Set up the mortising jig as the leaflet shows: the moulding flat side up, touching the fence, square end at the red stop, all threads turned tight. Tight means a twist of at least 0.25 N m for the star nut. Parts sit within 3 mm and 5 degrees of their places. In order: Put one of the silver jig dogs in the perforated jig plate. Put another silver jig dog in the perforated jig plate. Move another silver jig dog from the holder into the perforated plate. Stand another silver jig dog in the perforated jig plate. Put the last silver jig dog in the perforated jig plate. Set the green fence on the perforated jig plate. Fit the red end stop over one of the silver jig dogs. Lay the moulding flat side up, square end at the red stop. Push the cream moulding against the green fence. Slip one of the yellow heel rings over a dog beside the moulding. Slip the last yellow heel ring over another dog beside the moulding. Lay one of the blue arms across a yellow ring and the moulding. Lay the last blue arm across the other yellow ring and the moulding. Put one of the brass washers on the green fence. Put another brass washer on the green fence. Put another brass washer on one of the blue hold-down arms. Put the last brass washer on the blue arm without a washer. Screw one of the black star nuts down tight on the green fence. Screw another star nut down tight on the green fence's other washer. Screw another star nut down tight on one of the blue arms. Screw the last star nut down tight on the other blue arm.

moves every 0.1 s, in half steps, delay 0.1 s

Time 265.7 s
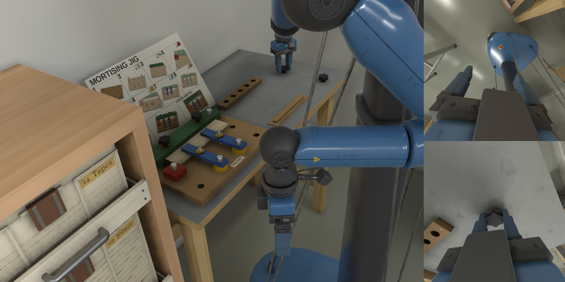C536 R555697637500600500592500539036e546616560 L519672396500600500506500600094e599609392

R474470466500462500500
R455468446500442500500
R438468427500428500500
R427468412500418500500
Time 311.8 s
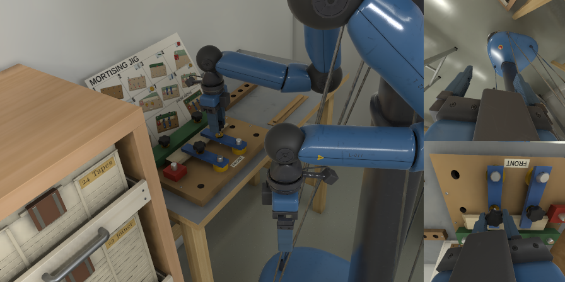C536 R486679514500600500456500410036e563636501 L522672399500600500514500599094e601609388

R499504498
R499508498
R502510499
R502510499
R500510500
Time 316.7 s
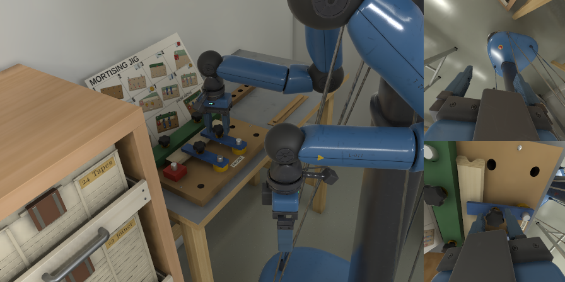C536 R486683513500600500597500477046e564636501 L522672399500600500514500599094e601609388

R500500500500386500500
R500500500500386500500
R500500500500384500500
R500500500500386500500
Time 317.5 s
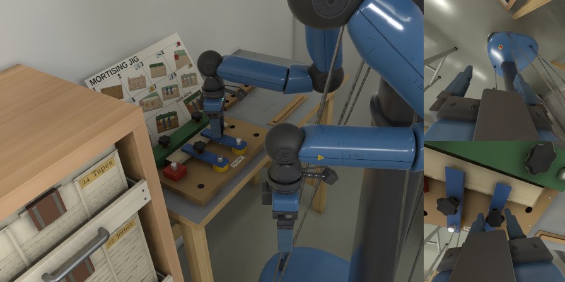C536 R486683513500600500508500600046e564636501 L522672399500600500514500599094e601609388

R500498500500386500500
R500500500500386500500
R500500500500384500500
R500500500500384500500
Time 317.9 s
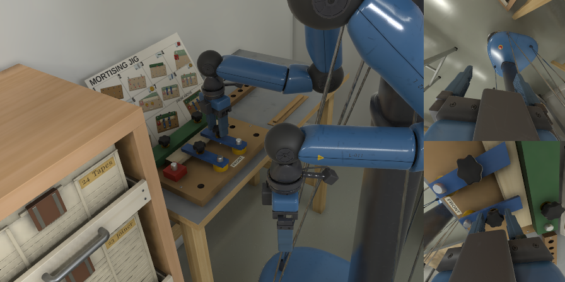C536 R486683513500600500429500570046e564636501 L522672399500600500514500599094e601609388

R500500500500386500500
R500500500500386500500
R500498500500384500500
R500498500500384500500
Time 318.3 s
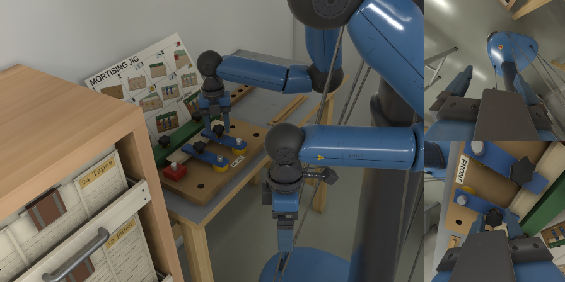C536 R486683513500600500400500491046e564636501 L522672399500600500514500599094e601609388

R500500500498386501500
R500500500498392501481
R500500500500422500500
R500500500500456500500
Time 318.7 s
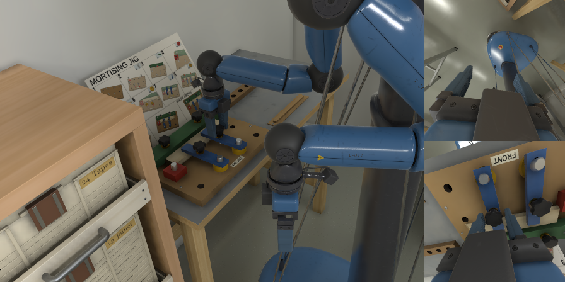C536 R486683513500600499442500419046e564636501 L522672399500600500514500599094e601609388

R500500500500480500500
hold
hold
hold
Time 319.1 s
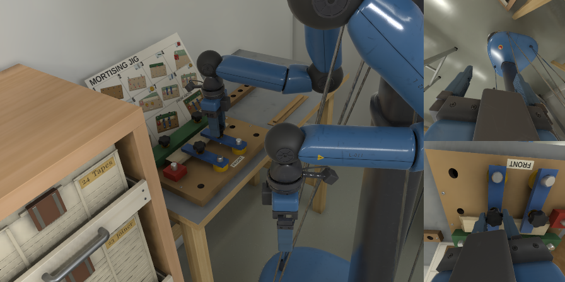C536 R486683514501600500460500408036e564636501 L522672399500600500514500599094e601609388

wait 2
R499500498500550500500
R499500498500600500500
R499500498500616500500
R499500498500618500500
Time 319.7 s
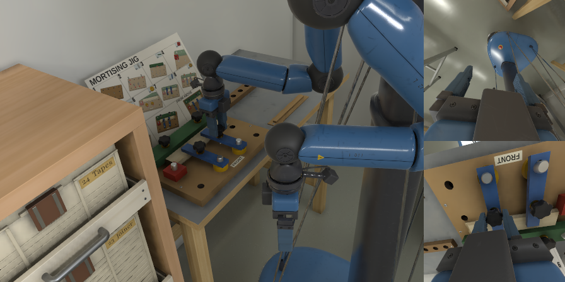C536 R486683514501600500430500428036e564636501 L522672399500600500514500599094e601609388

R499500498500620500500
R498500497500620500500
R498500497502620499500
R498500497502618499500
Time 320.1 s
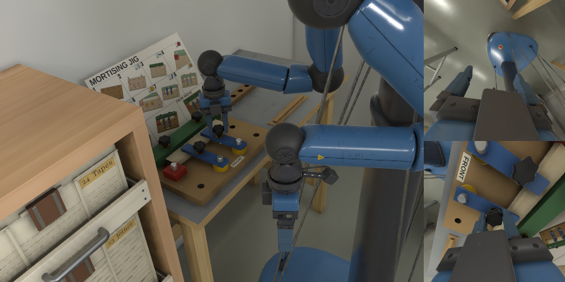C536 R486683514500600500400500509036e564636501 L522672399500600500514500599094e601609388

R498500497500618500500
R496500497500620500500
R496500497500620500500
R496500497498618501500
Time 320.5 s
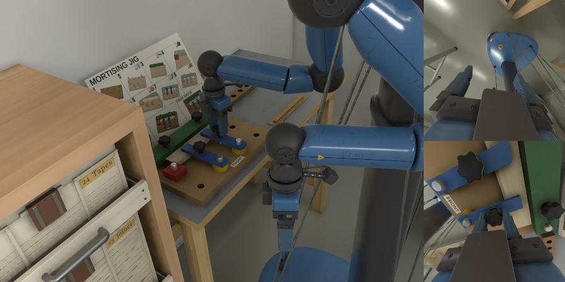C536 R487683514501600500444500583036e564636501 L522672399500600500514500599094e601609388

R496500497498620501500
R495500498500620500500
R495500498500618500500
R496500500501618502500
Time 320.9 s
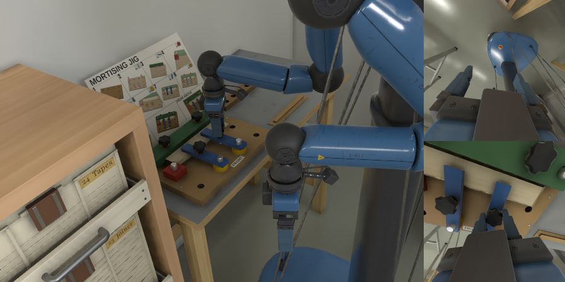C536 R487683514501600500529500596036e564636501 L522672399500600500514500599094e601609388

R496500500501620502500
R496500500500620500500
R496500500500620500500
R497500502502618499500
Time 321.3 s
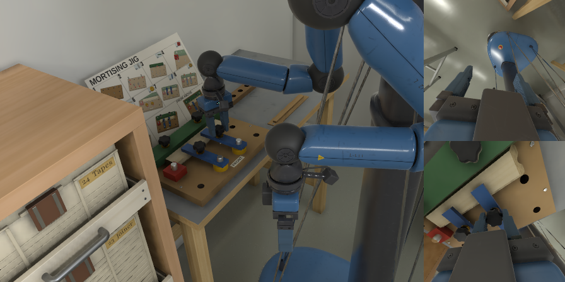C536 R486683513501600499592500539036e564636501 L522672398500600500514500599094e601609388

R498500501502618499500
R498500501502620499500
R498500501502620499500
R498500501502618499500
